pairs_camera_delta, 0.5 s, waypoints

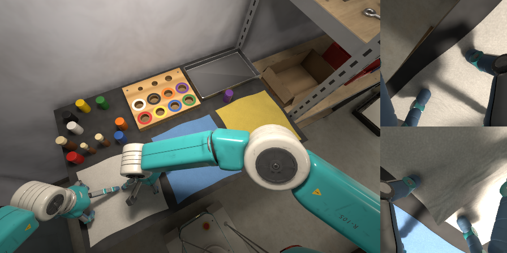R -133 168 610, -4 41 91, -43 -83 35, 65, tips 0 -44 123, 92 0 112, 0 35 121, -92 0 112. L -321 241 569, -3 40 91, -43 -83 35, 63, tips 0 43 123, 92 0 111, 0 -34 122, -93 0 111. Base. Camera 642, 4 -40 -91

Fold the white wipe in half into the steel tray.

R: position x=+0 y=+2 z=+1 rotation rx=-0.6 ry=+0.2 rz=-0.2 grip=-41 thumb thumb_x=+0 thumb_y=+23 thumb_z=-3 index index_x=-9 index_y=+0 index_z=+7 middle middle_x=+0 middle_y=-19 middle_z=-4 ring ring_x=+9 ring_y=+0 ring_z=+7 | L: position x=+0 y=+1 z=+1 rotation rx=+0.0 ry=+0.1 rz=+0.1 grip=-3 thumb thumb_x=+0 thumb_y=-5 thumb_z=+1 index index_x=+3 index_y=+0 index_z=-2 middle middle_x=+0 middle_y=-3 middle_z=+1 ring ring_x=-3 ring_y=+0 ring_z=-3
